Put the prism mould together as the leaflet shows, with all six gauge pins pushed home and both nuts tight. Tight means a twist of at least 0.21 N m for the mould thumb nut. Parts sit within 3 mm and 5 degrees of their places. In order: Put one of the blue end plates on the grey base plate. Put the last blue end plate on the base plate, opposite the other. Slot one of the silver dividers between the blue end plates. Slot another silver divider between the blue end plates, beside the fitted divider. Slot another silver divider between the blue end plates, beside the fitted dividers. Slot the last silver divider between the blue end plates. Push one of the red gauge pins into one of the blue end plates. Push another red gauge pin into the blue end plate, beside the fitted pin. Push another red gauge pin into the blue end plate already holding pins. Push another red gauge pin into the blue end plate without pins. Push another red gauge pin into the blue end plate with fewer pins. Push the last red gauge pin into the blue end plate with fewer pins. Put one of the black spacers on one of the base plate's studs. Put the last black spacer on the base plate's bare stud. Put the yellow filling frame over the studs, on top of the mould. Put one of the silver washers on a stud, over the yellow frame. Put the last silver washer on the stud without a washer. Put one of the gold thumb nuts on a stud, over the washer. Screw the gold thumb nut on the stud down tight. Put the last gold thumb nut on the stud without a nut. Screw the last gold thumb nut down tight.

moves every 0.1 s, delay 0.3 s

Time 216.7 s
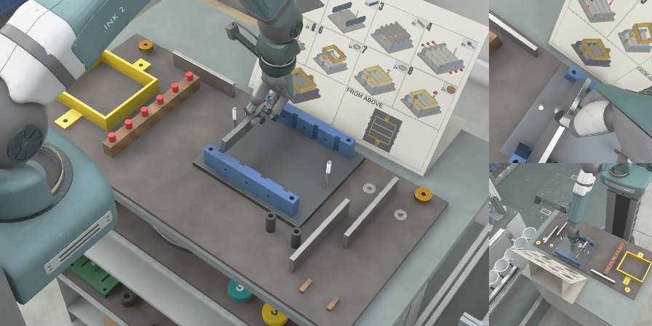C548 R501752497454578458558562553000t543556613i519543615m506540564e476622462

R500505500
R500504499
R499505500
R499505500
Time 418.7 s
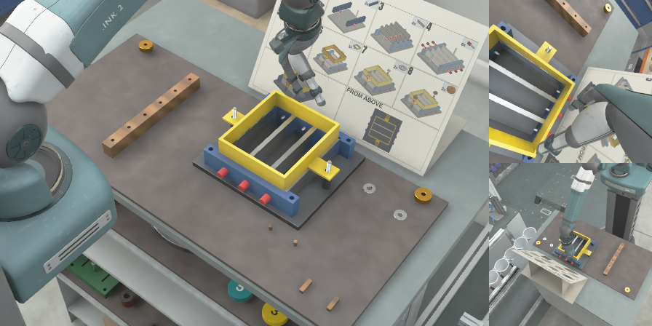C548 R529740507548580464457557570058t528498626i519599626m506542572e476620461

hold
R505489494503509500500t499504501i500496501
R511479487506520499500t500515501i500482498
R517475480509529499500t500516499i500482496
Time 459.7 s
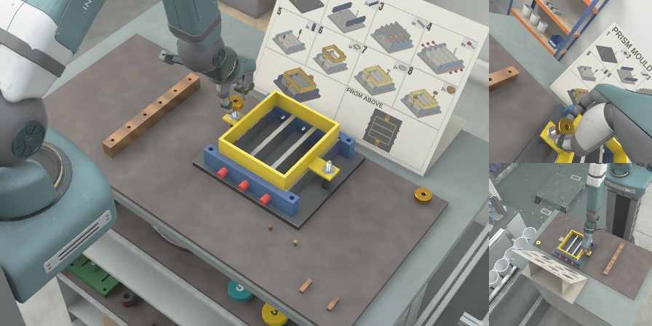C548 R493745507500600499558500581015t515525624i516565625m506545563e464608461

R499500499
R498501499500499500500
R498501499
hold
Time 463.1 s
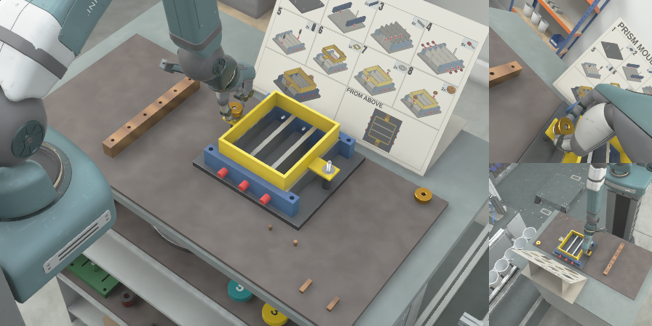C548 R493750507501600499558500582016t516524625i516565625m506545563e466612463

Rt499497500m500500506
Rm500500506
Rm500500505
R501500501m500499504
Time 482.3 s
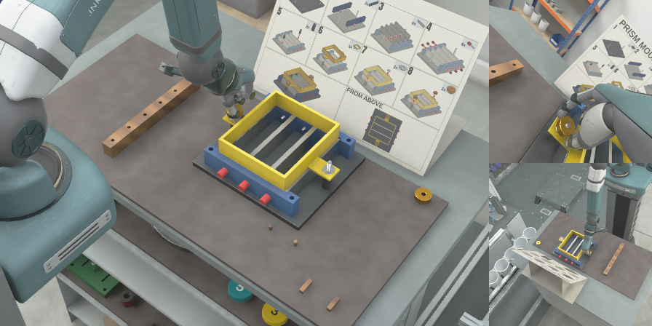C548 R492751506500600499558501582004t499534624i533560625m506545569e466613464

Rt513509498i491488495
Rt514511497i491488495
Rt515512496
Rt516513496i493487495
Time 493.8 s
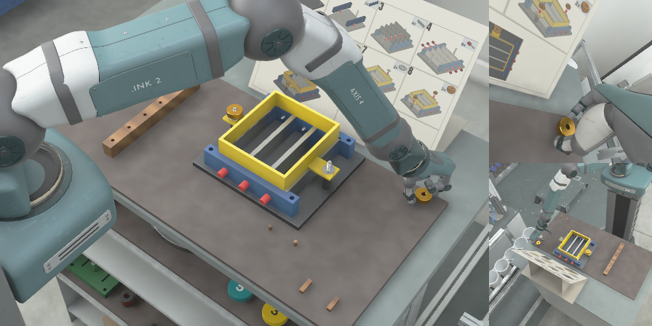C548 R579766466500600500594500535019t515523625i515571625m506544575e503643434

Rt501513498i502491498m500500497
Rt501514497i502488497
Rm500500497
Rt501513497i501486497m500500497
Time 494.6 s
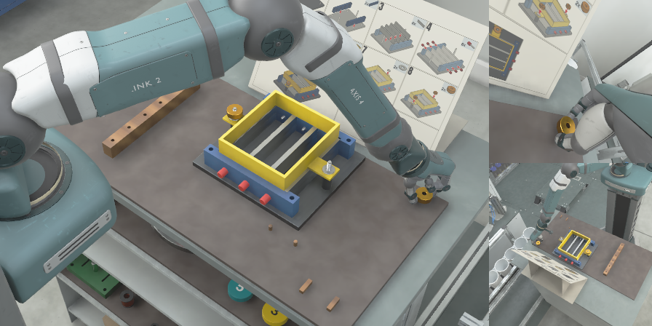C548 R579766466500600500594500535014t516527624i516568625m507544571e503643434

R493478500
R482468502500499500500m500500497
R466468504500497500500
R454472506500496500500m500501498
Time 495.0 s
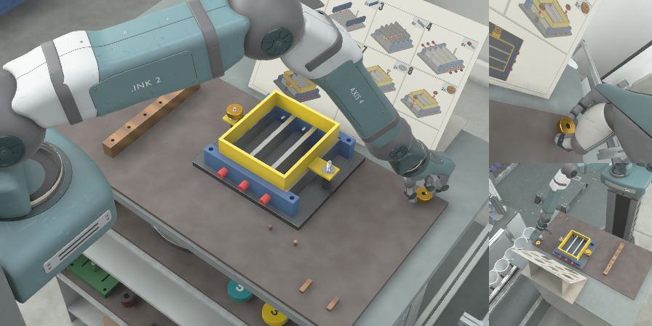C548 R578765466500600500594500535014t516527624i515568626m507544567e502642434

R450474506500495500500
R449476506500495501500
R450477506499495501500
R454479507499494501500
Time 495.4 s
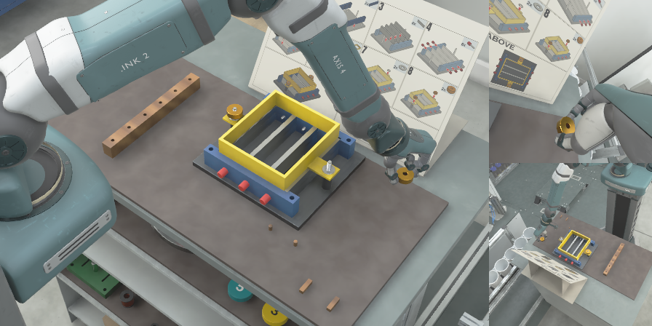C548 R568753467501600500593499538014t516527624i515568625m507544564e497625435

R459482506500495501500
R468489505500496501500
R479498504
R489504502
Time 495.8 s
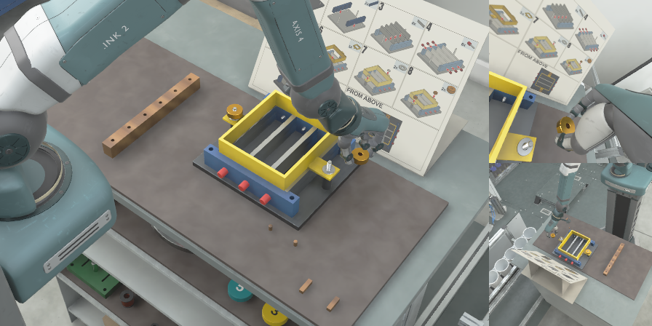C548 R545742470501600500589499546015t516527625i515568625m507545563e487610437

R495503502500499500500
hold
hold
R500500500
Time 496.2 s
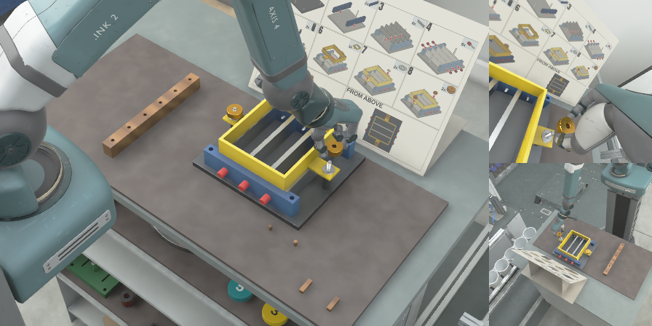C548 R536740471501600500587499549015t516527625i515568625m507545563e483606438

R500503500
R500509499
R499512499
R499512499
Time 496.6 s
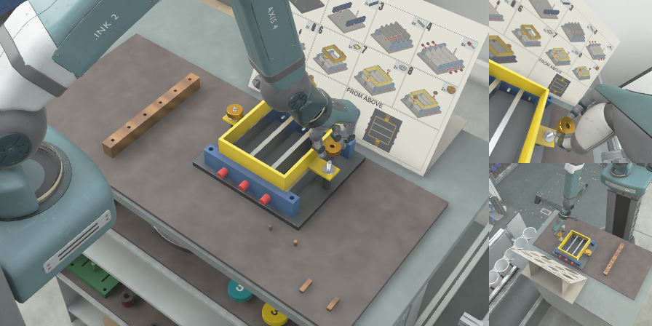C548 R535740472501600500587499549015t516527625i515568625m507545563e483606438

R500508500
R501505500
R501502500
R501501499
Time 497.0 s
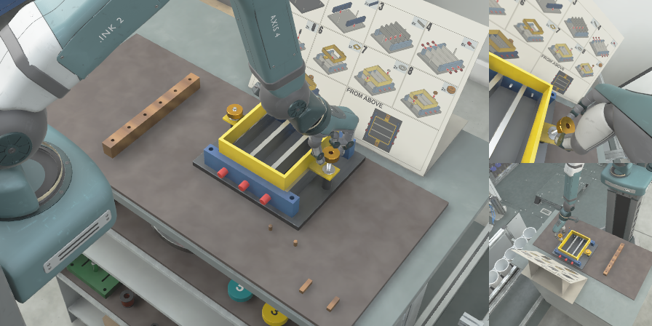C548 R535745472501600500587499549015t516527625i515568625m507545563e485609439

R501501500
R500501500
R499501500500499500500
R498501500t499514496m500500499
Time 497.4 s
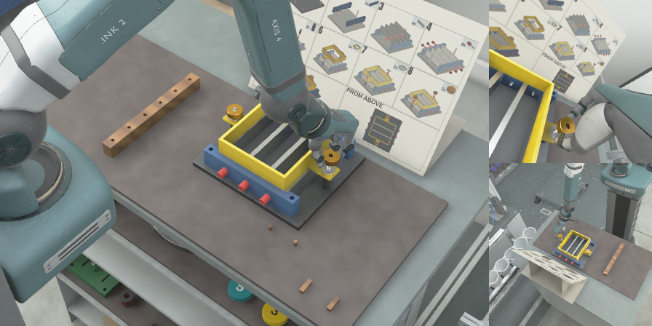C548 R535746471501600500587499549015t516527625i515567625m507545563e486611440

R498501500
hold
R501500500
R502501500500500500500
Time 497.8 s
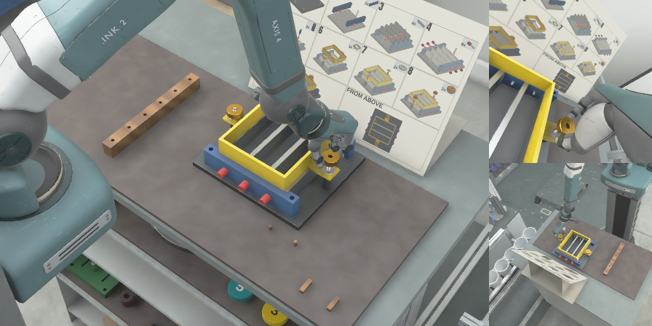C548 R535747472501600500587499550015t516527625i515567625m507545563e486611440

R502501499
hold
R501501500
R500502500
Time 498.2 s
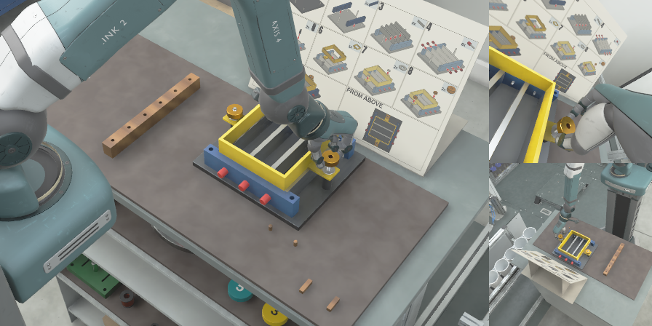C548 R535747472501600500587499550015t515527624i515568625m507545562e486611440

hold
hold
hold
hold
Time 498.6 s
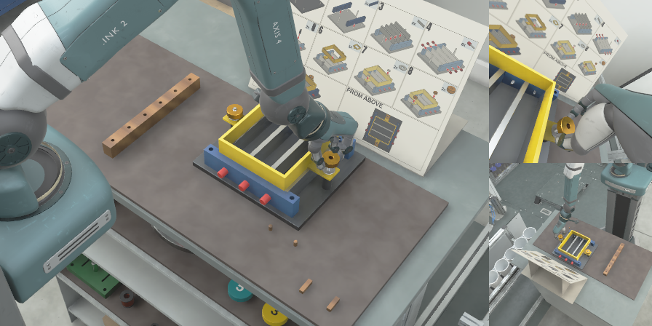C548 R535747472501600500587499550015t515527624i515568625m507545562e486612440

R500502500
R500504500
R500505500t501513497
R500504499
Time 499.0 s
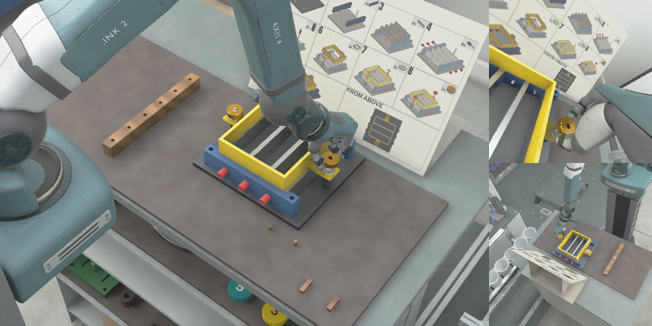C548 R535748472501600500587499550015t515527624i515568625m507545562e486612440

R500504499
R500504500
hold
hold
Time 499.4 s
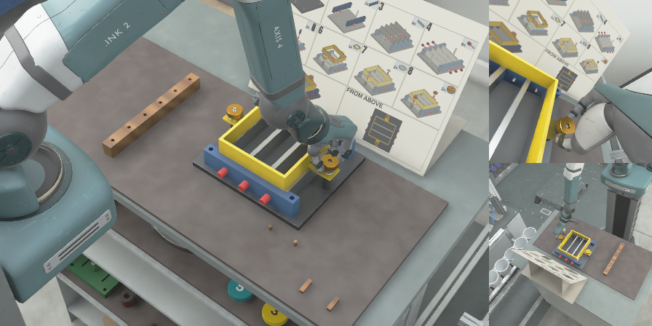C548 R535750471501600500587499550015t516527624i515568625m507545562e487613441

R500500500
hold
hold
hold
R500500500
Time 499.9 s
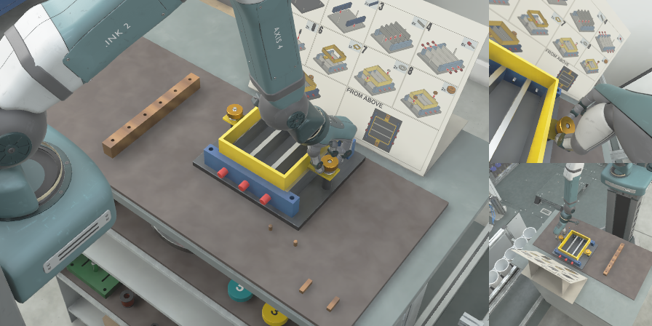C548 R535750472501600500587499550015t516527624i515568625m507545562e487614441

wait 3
Rt500512497
R501501500t500506499i501494499
R501502500t500499500i500501500
R501503500t500498500i500503500
Rt500496500i500504500
Rt500493500i500507500m500499503
Rt500493500i500504500m500499506
Rt500496500m500500507
Rt500499500m500500506
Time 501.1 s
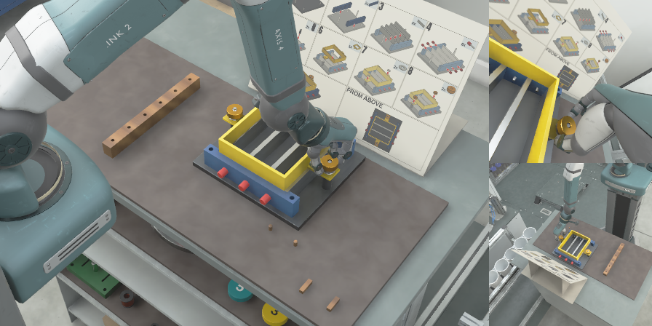C548 R535751472501600500587499550019t515524625i515570625m507545562e488614441

R501500500m500500505
R502500501m500499504
R503500501
R503499502
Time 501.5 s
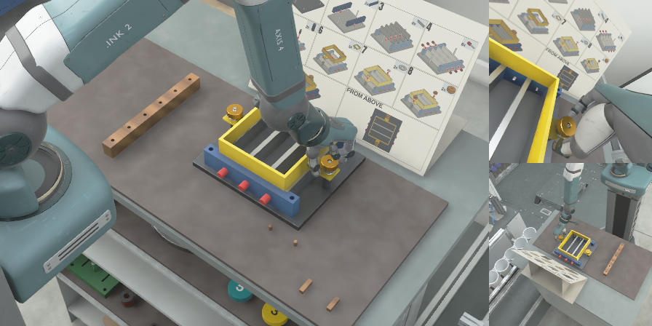C548 R535751472501600500587499550027t515518625i515575625m507544570e488614441

R503499502
R503500502
R502500505500499500500
R500500511500498500500
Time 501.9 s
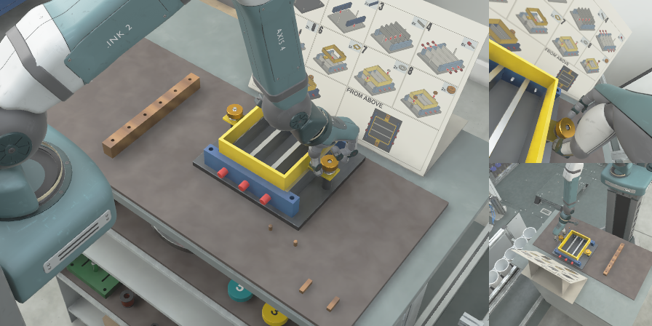C548 R536751472501600500587499550026t515518625i515575625m507543574e488615441

R502500515500498500500i500501500
R507500515500498500500t502505499
R512500512t502507499
R516500507501501499500t500510499
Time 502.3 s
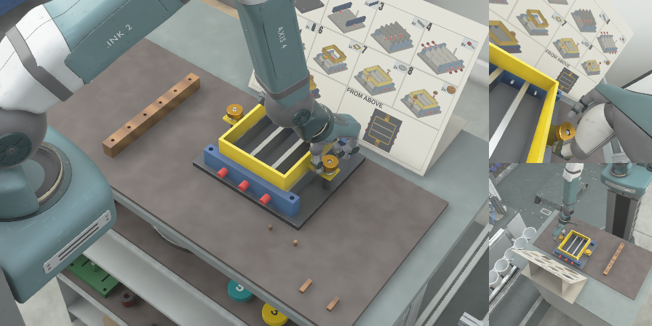C548 R536751474501600499586500551029t514515625i515575625m507543574e488615442

R517499501501502499500t497513499
R516500495500502499500t493513499
R512500490500502500500t491509499
R505501485500503500500t488501500
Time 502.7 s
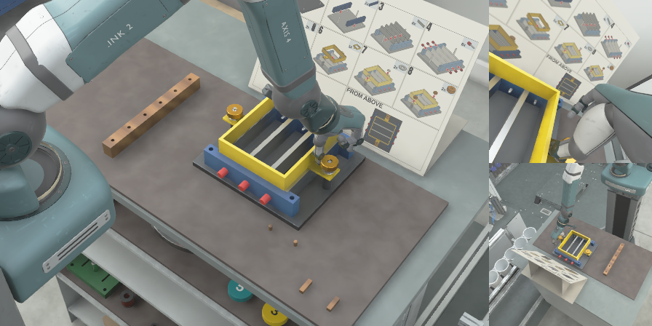C548 R540751479501600500585500552033t522511625i515575625m507543574e488617443

R498501485500502500500t490497500
R492501486500501500500t493494501
R488501489t497491501
R485501493t500490501
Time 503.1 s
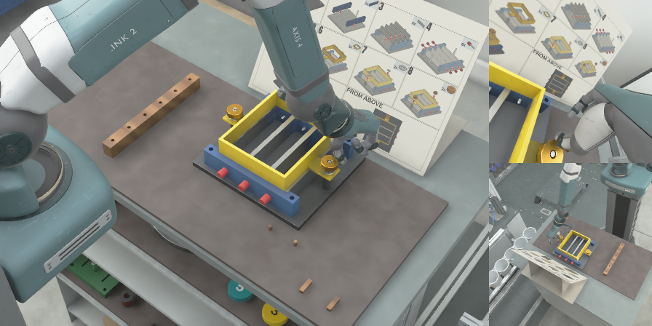C548 R545750475501600500588499548016t516528623i515575625m507543574e490617441

R484502499500499500500t502490501
R486501505500497500500t504493501
R490500510500497500500t505496501
R495500514500497500500t505499500
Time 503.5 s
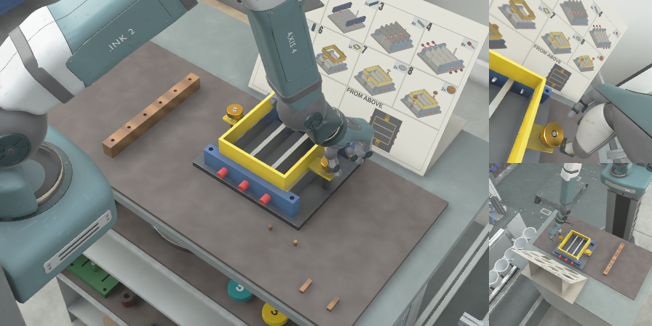C548 R541751471501600500588499547023t509522624i515575625m507543574e489616440

R498500512t504501500
R500500506500499500500t504504500
Rt503505500
Rt502506500
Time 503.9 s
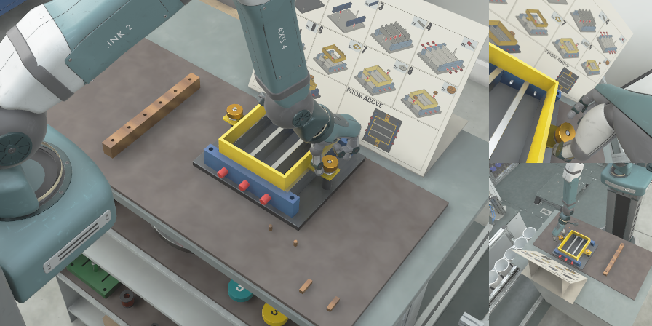C548 R537751475501600500586499551032t512513625i515575625m507543574e488615442

Rt501507500
R502500504t500507499
R507500509500499500500t500507499
R512500510t499508499
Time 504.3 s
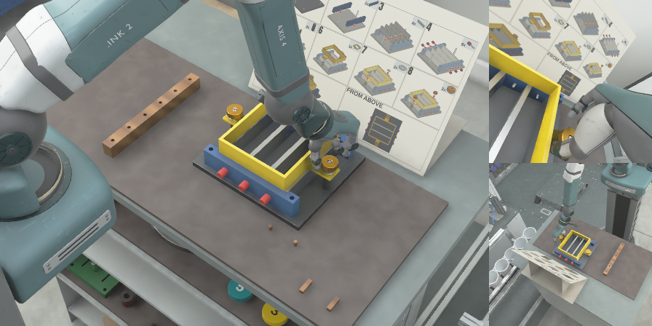C548 R537751476501600500586499552030t517514625i515575625m507543574e488616443

R516499507500500500500t498510499
R517499501500502500500t495511499
R516500495t492510499
R511501489500503500500t490504499
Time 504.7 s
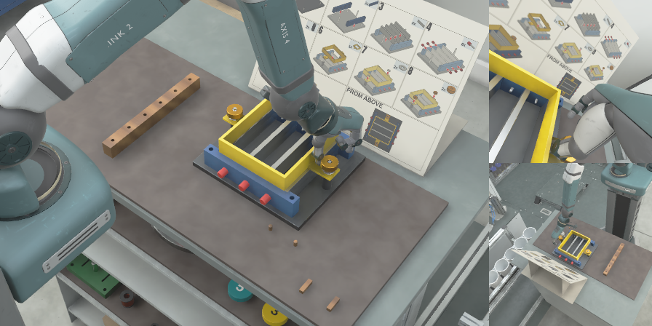C548 R539751479501600500585500552031t521514625i515575625m507543574e488617443

R505501485500503500500t490498500
R499501485500502500500t492494501
R493501486t495492501
R488501489500501500500t497490501
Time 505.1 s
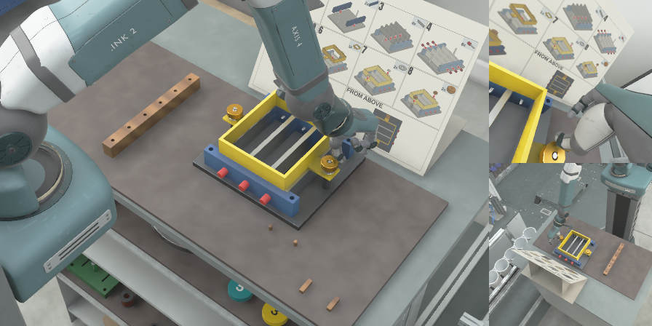C548 R545751476501600500587500549016t517528623i515575625m507543574e490618442

R485501493500500500500t500490501
R484501499500498500500t503491501
R485501505500497500500t504494501
R490501510500497500500t505497501
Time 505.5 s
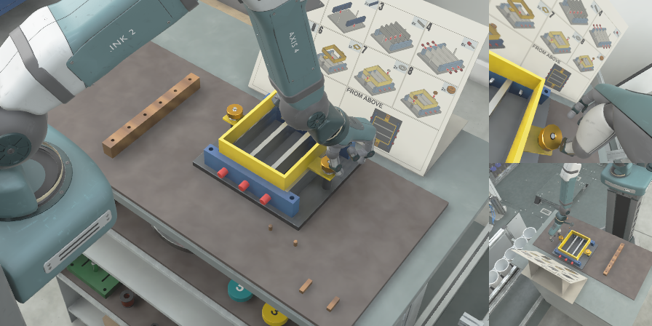C548 R542751471501600500588499547022t509522624i515575625m507543574e490616440

R495500513500497500500
R500500515t503503500
R506500515500498500500t503506499
R511500511500499500500t502508499
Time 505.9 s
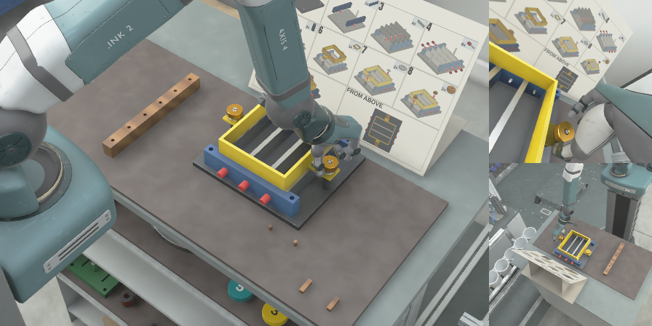C548 R537751474501600500586499551031t513513625i515575625m507543574e488615441

R515499507t501511499
R517499501501502500500t498513499
R517499495501503500500t493514499
R512500490500503500500t491509499
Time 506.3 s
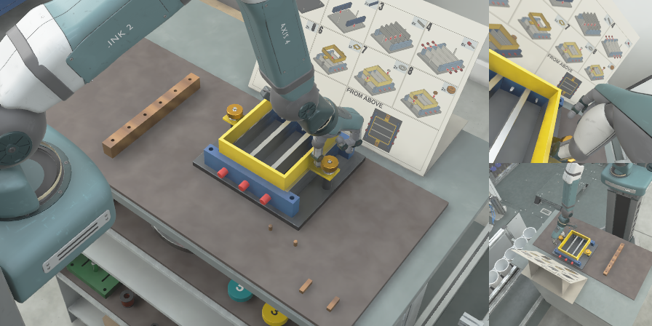C548 R539751479501600499585500552035t520510625i515575625m507543574e488617444

R506501485500502500500t489502500
R499501485500502500500t491497500
R493501486t493494500
R488501489t495492501
